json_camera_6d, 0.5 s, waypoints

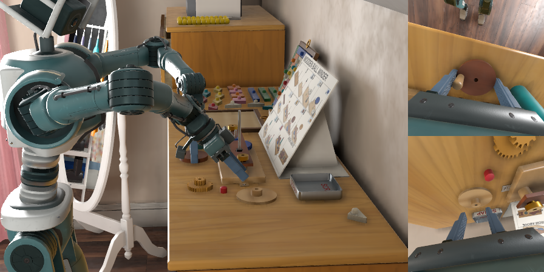R 92 88 1672, 66 72 23, -5 -26 96, 44. L -30 52 1984, 2 96 29, -6 -29 96, 83. Base. Camera 1660, -1 -96 -28
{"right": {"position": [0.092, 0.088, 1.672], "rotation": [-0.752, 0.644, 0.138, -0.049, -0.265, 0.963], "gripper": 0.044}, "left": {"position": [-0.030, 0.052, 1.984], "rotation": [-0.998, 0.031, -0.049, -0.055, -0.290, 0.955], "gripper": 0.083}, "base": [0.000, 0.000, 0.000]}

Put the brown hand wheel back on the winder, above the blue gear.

{"right": {"position": [0.092, 0.088, 1.672], "rotation": [-0.752, 0.644, 0.138, -0.049, -0.264, 0.963], "gripper": 0.044}, "left": {"position": [0.009, -0.031, 1.965], "rotation": [-0.998, 0.032, -0.048, -0.055, -0.289, 0.956], "gripper": 0.073}, "base": [0.000, 0.000, 0.000]}
